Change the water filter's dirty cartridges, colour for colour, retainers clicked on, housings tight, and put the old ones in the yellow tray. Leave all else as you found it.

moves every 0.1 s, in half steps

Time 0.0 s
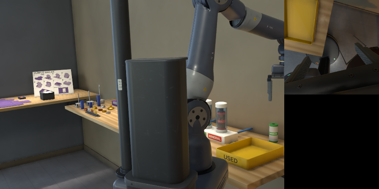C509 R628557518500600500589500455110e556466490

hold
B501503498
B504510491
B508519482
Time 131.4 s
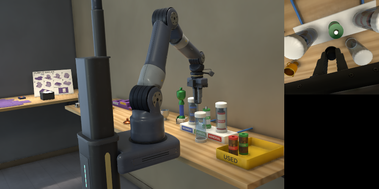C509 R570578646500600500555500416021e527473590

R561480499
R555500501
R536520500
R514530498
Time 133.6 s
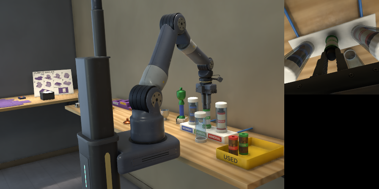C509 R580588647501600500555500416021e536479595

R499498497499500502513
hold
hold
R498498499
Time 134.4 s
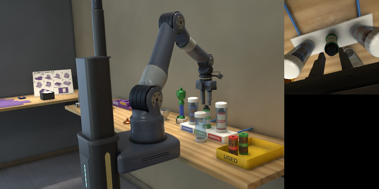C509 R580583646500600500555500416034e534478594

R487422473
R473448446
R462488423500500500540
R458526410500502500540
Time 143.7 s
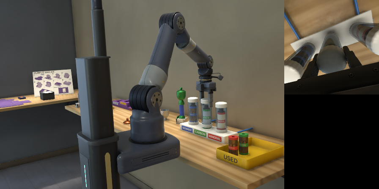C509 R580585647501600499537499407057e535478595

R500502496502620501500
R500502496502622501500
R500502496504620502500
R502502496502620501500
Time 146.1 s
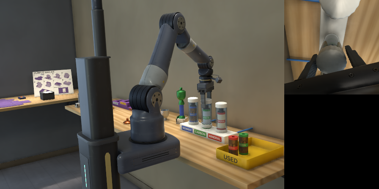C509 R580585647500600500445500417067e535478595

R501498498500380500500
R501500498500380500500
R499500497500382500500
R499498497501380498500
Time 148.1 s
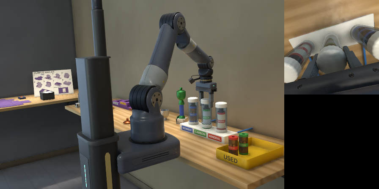C509 R580586647500600500445500583057e535478595

hold
R501498498500510500500
R501498498500552500495
R500498496500594500500
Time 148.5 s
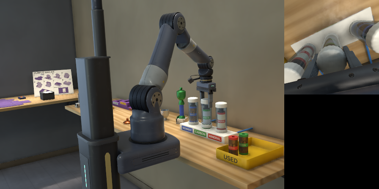C509 R580586647500600500466500594057e535478595

R502498496500614500500
R501498498500620500500
R499498497500618500500
R499498497502618501500
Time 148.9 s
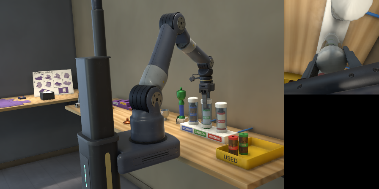C509 R580586647500600500551500586057e535478595

R502498496502618501500
R502498496502620501500
R501498498502620501500
R499498497502618501500
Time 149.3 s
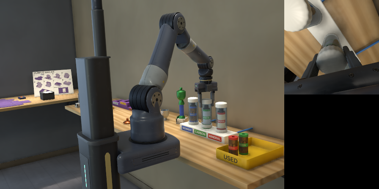C509 R580586647500600500599500514057e535479595

R499498497502620501500
R501498498502618501500
R502498496502620501500
R500498496502618501500
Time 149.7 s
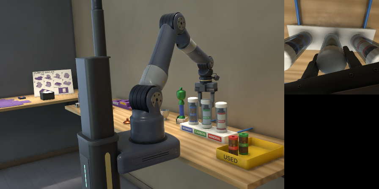C509 R580586647500600499573499432057e535479595

R499498497502618501500
R501498498502620501500
R501498498502618501500
R501498498502618501500
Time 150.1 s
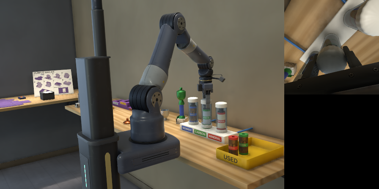C509 R580586647500600499503499400057e535479595

R501498498503618499500
R501498498503618499500
R501498498503618499500
R501498498503620499500
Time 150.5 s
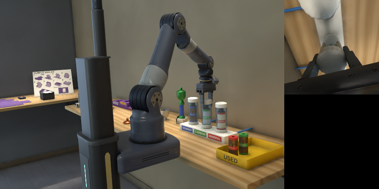C509 R580586647500600499425499434057e536479595

R501498498503620499500
R501498498501618498500
R502498496501620498500
R502498496501610498500
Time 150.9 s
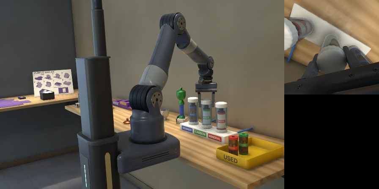C509 R580586647500600500402500518057e536479595

R502498496501570498500
hold
hold
hold
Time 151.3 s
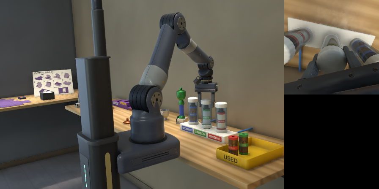C509 R580586647500600500412500547057e536479595

R501498498501500498510
R501498498501490498500
R499498497500448500500
R497498496500406500500
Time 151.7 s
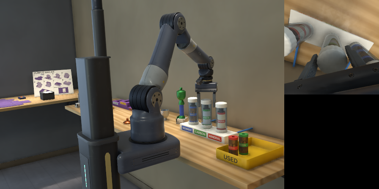C509 R580586647500600500403500523067e536479595

R499498497500386500500
R499498497501380498500
R499500497501380498500
R498500499500382500500
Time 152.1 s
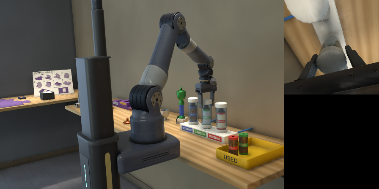C509 R580586646500600500421500439067e535478595

R498498499498382499500
R499498497500380500500
R499498497500380500500
R501500498500382500500
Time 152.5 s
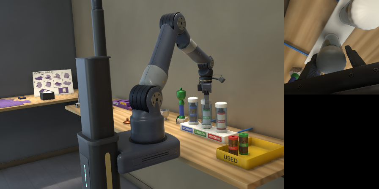C509 R580586646500600500498500400067e535479595

R500500500501382498500
R499498497501382498500
R499498497500380500500
R499498497498382499500
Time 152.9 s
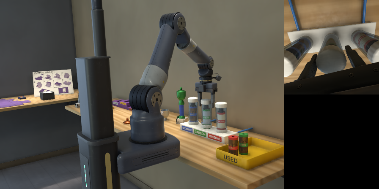C509 R580586647500600500576500436067e535479595

R501498498498382499500
R499498497500380500500
R499500497500382500500
R499500497500382500500
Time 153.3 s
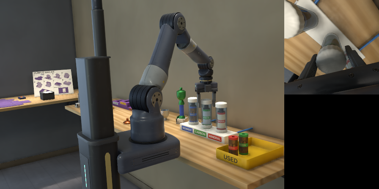C509 R580586646500600500598500520067e535479595

R498498499500380500500
R500498500501384498500
R501498498501382498500
R499498497500382500500
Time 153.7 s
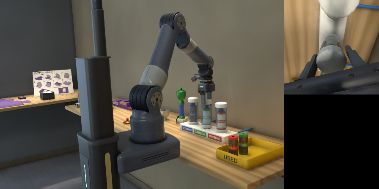C509 R580586647500600500556500583067e535479595

R499498497500380500500
R499500497500382500500
R499500497501382498500
R501498498501392498486
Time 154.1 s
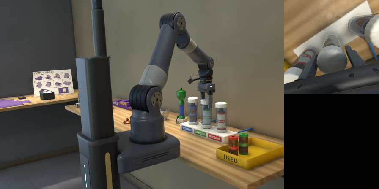C509 R580586646500600500461500592066e535479595

R499498497500432500500
hold
hold
R499500497500510500500
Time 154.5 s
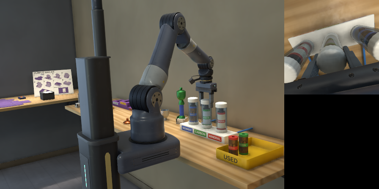C509 R580586647500600500444500583057e535479595

R499500497500550500495
R499500497500594500500
R499500497500614500500
R499500497500620500500
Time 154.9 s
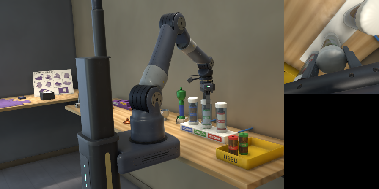C509 R580586647500600500509500600057e535479595

R499500497500620500500
R499500497502618501500
R499500497502620501500
R499500497502618501500
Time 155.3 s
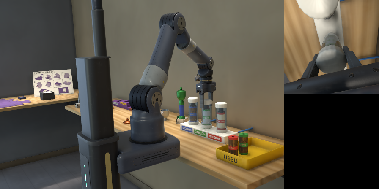C509 R580586647500600500577500564057e535479595

R499500497502620501500
R499500497502618501500
R499500497502618501500
R499500497502618501500
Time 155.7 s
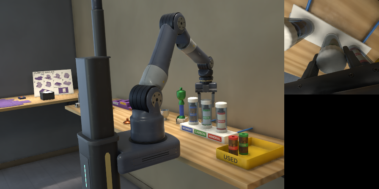C509 R580586647500600500595500470057e535479595

R501500498502618501500
R501500498502620501500
R501500498502620501500
R501500498502618501500
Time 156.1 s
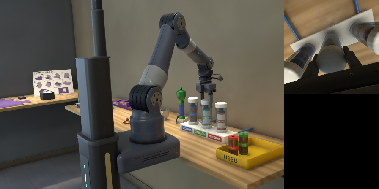C509 R580586647501600499536499407057e535479595

R501500498502618501500
R501500498502618501500
R501500498502620501500
R501500498502618501500
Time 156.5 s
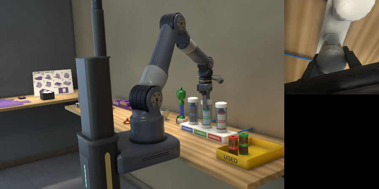C509 R580587647500600499460499408057e536479595

R501500498502618501500
R501500498503620499500
R499500497503620499500
R499500497503618499500
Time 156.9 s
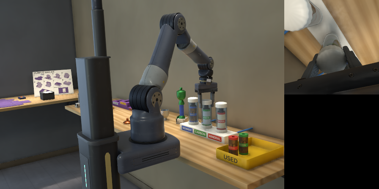C509 R580587647500600499404500473057e536479595

R500500496501620498500
R500500496501610498500
R500500496501568498500
R500498496500524500500
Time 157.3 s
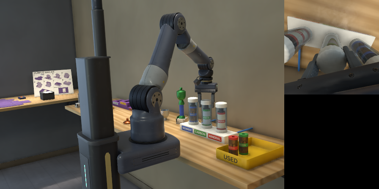C509 R580587647500600500411500545057e536479595

hold
hold
R499498497500498500510
R499498497500490500500
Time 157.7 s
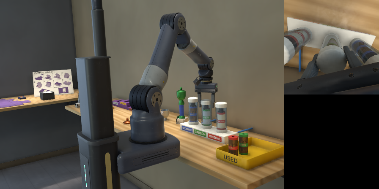C509 R580587647500600500412500547058e536479595

R499498497500454500500
R499498497501416498500
R501500498501396498500
R498500499500394500500
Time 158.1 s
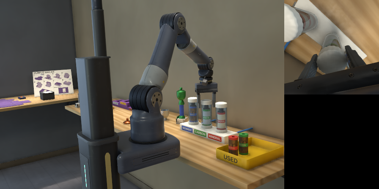C509 R580587647500600500401500486067e536479595

R498498499498394499500
R499498497500394500500
R501498498500392500500
R501498498500394500500
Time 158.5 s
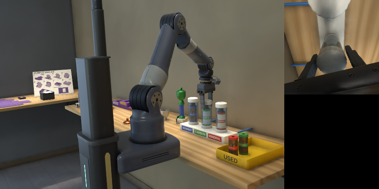C509 R580587647500600500441500419067e536479595

R498498499500396500500
R499500497500400500487
R499500497500438500500
hold
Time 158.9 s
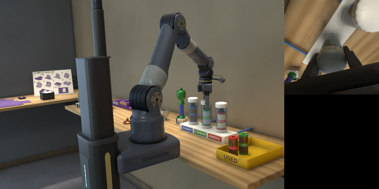C509 R580587647500600500493500400057e536479595

hold
R499498497500508500500
R499498497500542500495
R499498497500578500500
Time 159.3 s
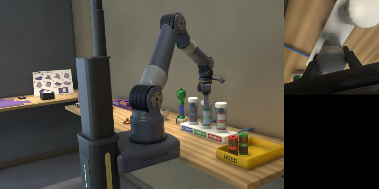C509 R580587647500600500473500404057e536479595

R499498497500594500500
R499500497500598500500
R499500497500600500500
R498500499500596500500
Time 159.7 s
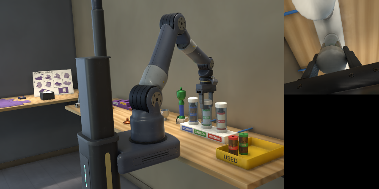C509 R580587647500600500421500439057e536479595

R498500499500596500500
R499500497502594501500
R499498497502572501500
R499498497500548500500
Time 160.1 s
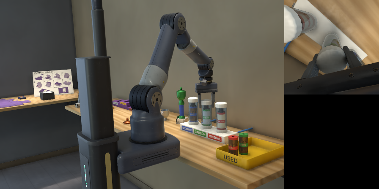C509 R580587647500600500400500499057e536479595

R499498497500528500500
R501498498500518500500
hold
R500498500500506500500
hold
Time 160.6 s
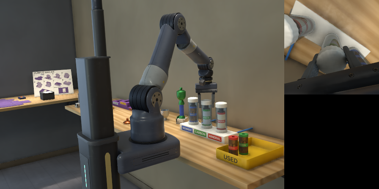C509 R580587647500600500401500512057e536479595

hold
R501498498500504500515
hold
hold
R498496499
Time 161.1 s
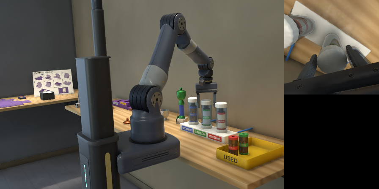C509 R580587647500600500401500513071e536479595

R498482499
R499464497
R498438499503502499500
R492420507502504501500
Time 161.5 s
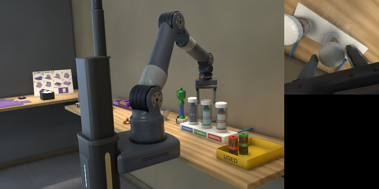C509 R580579647500600500401500514072e533477593

R476434530500508500500
R460462558500512500500
R450490578500514500500
R447506583500514500500
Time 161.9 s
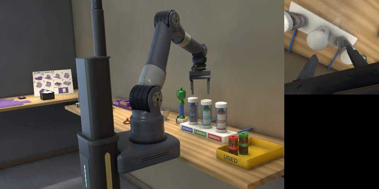C509 R573570658500600500402500522072e529476595

R456510565500510500500
R471506539500506500500
R488502516
hold
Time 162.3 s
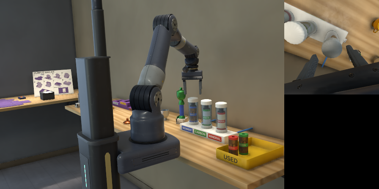C509 R566572669501600499404501527072e528479602

R501498498502500501500
hold
R501500498
R499512497
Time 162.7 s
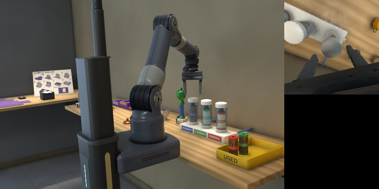C509 R566572669500600500404500527072e528479602

R499528497
R499548497
R499560497
R499554497
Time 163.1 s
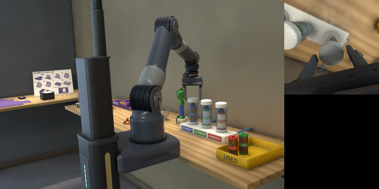C509 R566582669500600500404500527072e530482605

R499536497
hold
R499502497502500501460
R499498497502500501460
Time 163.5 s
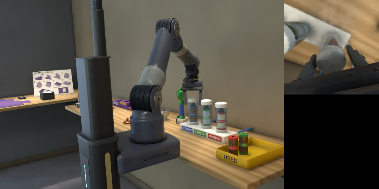C509 R566587669500600500404500527071e531483606

R499498497500500500460
R501498498500500500460
R499498497500500500490
R499498497500500500490
R499498497500500500490
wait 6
R497496496
hold
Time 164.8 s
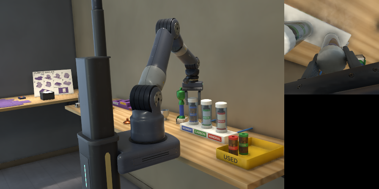C509 R566587669500600500404500527056e531483606

hold
R497496496500450500500
R497496496500402500500
R497496496500382500500
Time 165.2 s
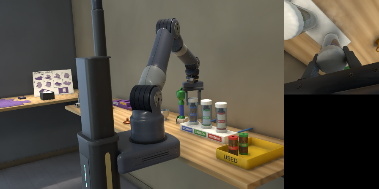C509 R566587669500600500402500482056e531483606

R499496497501378498500
R499496497501378498500
R499496497501380498500
R499494497501382498500
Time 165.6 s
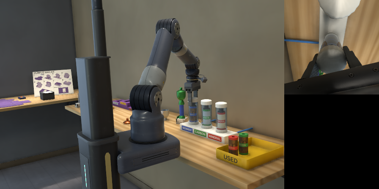C509 R566587668499600500454499411056e531483606

R499494497503380499500
R499494497503382499500
R499494497503380499500
R499494497503382499500
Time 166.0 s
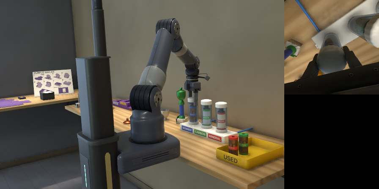C509 R566587668499600499530499405056e531484607

R499494497503382499500
R498494499504384500500
R498494499504380500500
R498494499504382500500
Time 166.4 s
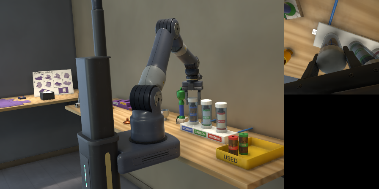C509 R566586668500600499597499474056e531483607

R498494499504382502500
R498494499504382502500
R498492499504382502500
R498492499502382501500
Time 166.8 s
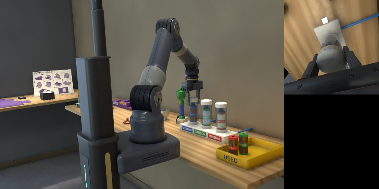C509 R566586668501600500581500559056e530483606

R498492499502382501500
R498492499502382501500
R499492497502380501500
R499492497502384501500
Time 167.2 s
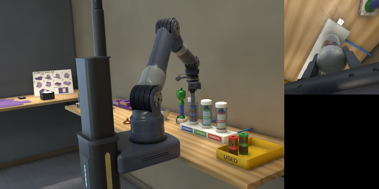C509 R566586668500600500505500600056e530483606

R497492496500382500500
R497492496500382500500
R497492496500390500500
R499492497500432500500
